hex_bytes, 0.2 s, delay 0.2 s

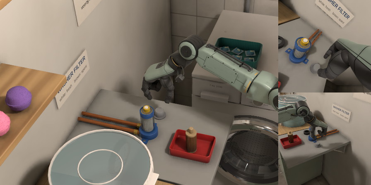R -20 1109 1269, 0 100 -1, -93 0 37, 29, tips 20 22 148, 19 89 150, 8 52 89, -13 48 79. Base. Camera 1198, -5 65 76, 100 8 0

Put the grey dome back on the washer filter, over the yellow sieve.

7FF7F784B800800800BDE800800800800800800800800800800800800800800800
